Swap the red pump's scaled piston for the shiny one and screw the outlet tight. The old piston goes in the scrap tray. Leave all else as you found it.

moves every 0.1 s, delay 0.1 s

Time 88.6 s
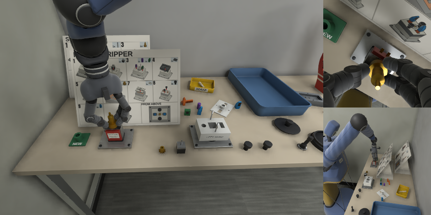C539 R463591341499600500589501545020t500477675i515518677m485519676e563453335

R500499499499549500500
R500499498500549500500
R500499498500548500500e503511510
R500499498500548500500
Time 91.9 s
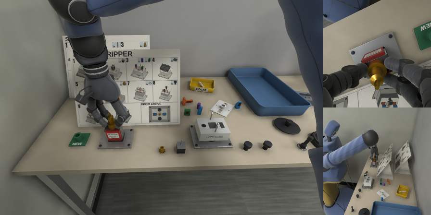C539 R463591341500600499403501526028t500472675i515522676m485523677e567477355

R499500499500453500500i500506501
R499499499500453500500t500499501e500492494
R499499499500453500500
R500499499501453500500m500501500e499491493
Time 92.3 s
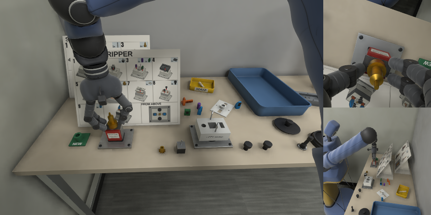C539 R463591341500600500407500463038t500468677i515529677m485529678e567474352

R499499499501453500500i500501501
R499498499500453500500e499491493
R499499499500454500500
R500499499501453500500
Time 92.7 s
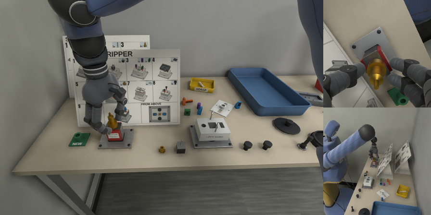C539 R463591341500600500463500407039t500469677i515530678m485530678e566468348

R500499499501453500500e499491493
R499499499500454500500
R499498499500454500500e499491492
R499499499501453500500
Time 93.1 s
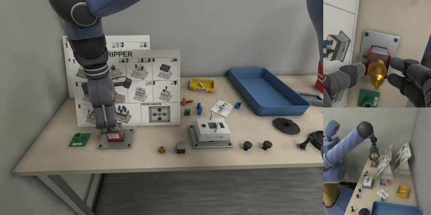C539 R463592341500600500526500403039t500469677i515530678m485530678e566465346

R499499499501453500500e499491492
R500499499500454500500
R500499499500453500500e500492492
R499499499500453500500
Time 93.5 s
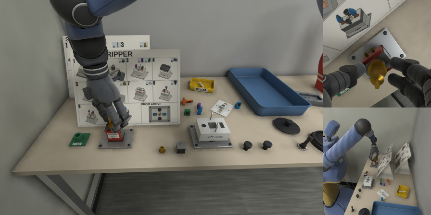C539 R463591341500600500583500444039t500469677i515530678m485530678e565461342

R498498499500453500500e498491491
R499499499501453500500
R499498499501453500500
R500499499500453500500e498491492
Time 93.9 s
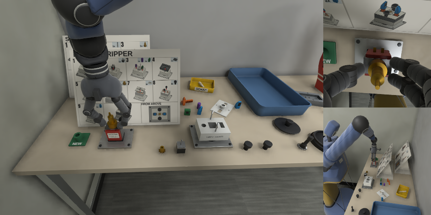C539 R463591341500600500597500523039t500469677i515530678m485530678e563455336

R500499499500454500500
R499499499500453500500e497491491
R499499499500453500500
R499498499500453500500e496491490
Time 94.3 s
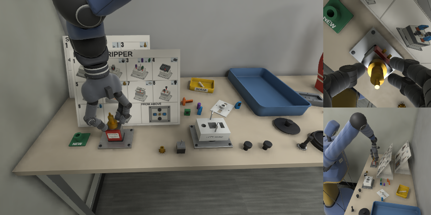C539 R463591341500600500557501582039t500469677i515530678m485530678e561451332

R499499499500462500500
R499499499500482500500
hold
hold
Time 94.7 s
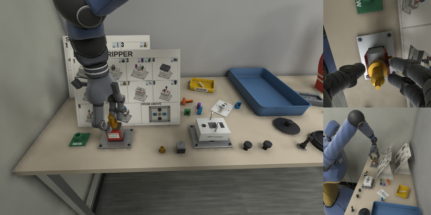C539 R463591341500600499517501598039t500469677i515530678m485530678e560449330

hold
Rt500508500i500492500m500493501
Rt500513500i500487500m500489501
R499499499500501500500m500488500
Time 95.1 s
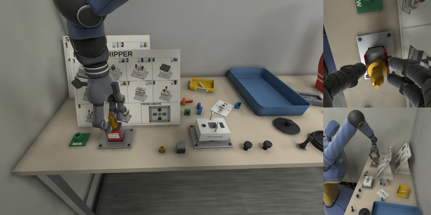C539 R463591341500600499518501598032t500472677i515527679m485527678e560449330

Rt500502499i500499499m500499499
R500500500501501500500t500509495i500496497m500497497
R500500500501502500500t500518491i500489494m500490495
R499499500500506500500t500523490i500486494m500486494
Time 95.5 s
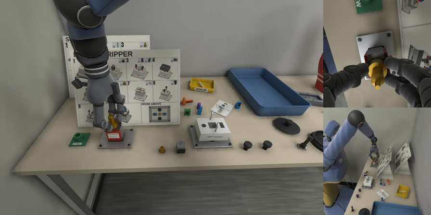C539 R463591341500600500519500598022t500476676i515521677m485521677e560449330

R499498500500512500500
R500498500500526500500t500523491i500485495m500485495e504505506
R500498500500541500500
R500498500500546500500e505510511
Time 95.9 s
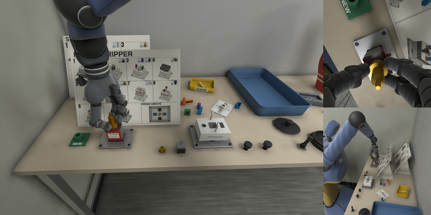C539 R463591341499600499547501588020t500477676i515519677m485520677e561450331

R500498500500547500500
R500498499500548500500
R500499499500547500500e504510510
R500499499500547499500
